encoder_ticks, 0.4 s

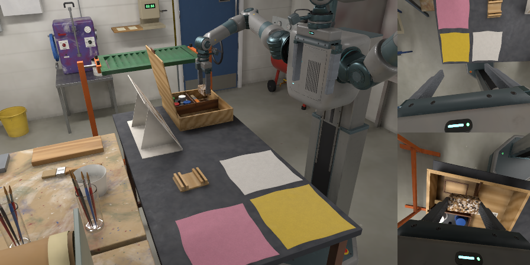R joints 65 111 -80 122 -90 74 15, 287 -619 123, 0 0 -100, 6 100 0, 89. L joints 170 46 -139 126 -41 82 -127, 369 272 441, 0 0 -100, 0 -100 0, 128. Torso joints 751. Base. Camera 1091 976 791, -38 -80 -47, -89 45 -4
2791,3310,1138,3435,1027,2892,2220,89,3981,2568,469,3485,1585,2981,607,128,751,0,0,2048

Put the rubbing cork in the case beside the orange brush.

2783,3335,1076,3385,1024,2829,2172,79,3981,2568,469,3484,1585,2981,607,128,751,0,0,2048
